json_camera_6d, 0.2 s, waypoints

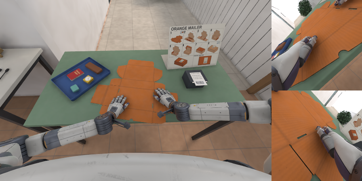R 175 95 740, -4 42 91, -26 -88 40, 32, tips 55 104 75, 27 146 93, 5 155 99, -18 146 97, -40 123 85. L -98 144 704, 4 43 90, -21 88 -42, 32, tips 56 -104 75, 28 -144 95, 3 -156 98, -17 -146 95, -40 -123 85. Base. Head 0 55. Camera 1404, 0 -58 -81
{"right": {"position": [0.175, 0.095, 0.740], "rotation": [-0.964, 0.222, -0.147, -0.263, -0.879, 0.398], "gripper": 0.032, "thumb": [0.055, 0.104, 0.075], "index": [0.027, 0.146, 0.093], "middle": [0.005, 0.155, 0.099], "ring": [-0.018, 0.146, 0.097], "little": [-0.040, 0.123, 0.085]}, "left": {"position": [-0.098, 0.144, 0.704], "rotation": [0.977, 0.174, -0.127, -0.211, 0.884, -0.416], "gripper": 0.032, "thumb": [0.056, -0.104, 0.075], "index": [0.028, -0.144, 0.095], "middle": [0.003, -0.156, 0.098], "ring": [-0.017, -0.146, 0.095], "little": [-0.040, -0.123, 0.085]}, "base": [0.000, 0.000, 0.000], "head": [0.003, 0.953]}

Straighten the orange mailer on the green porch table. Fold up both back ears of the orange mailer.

{"right": {"position": [0.173, 0.083, 0.757], "rotation": [-0.960, 0.230, -0.159, -0.277, -0.856, 0.437], "gripper": 0.017, "thumb": [0.056, 0.103, 0.075], "index": [0.027, 0.144, 0.096], "middle": [0.002, 0.145, 0.110], "ring": [-0.018, 0.142, 0.100], "little": [-0.040, 0.123, 0.086]}, "left": {"position": [-0.098, 0.145, 0.711], "rotation": [0.978, 0.168, -0.121, -0.205, 0.869, -0.450], "gripper": 0.016, "thumb": [0.056, -0.104, 0.075], "index": [0.027, -0.145, 0.094], "middle": [0.006, -0.148, 0.107], "ring": [-0.017, -0.144, 0.098], "little": [-0.040, -0.123, 0.086]}, "base": [0.000, 0.000, 0.000], "head": [0.004, 0.953]}
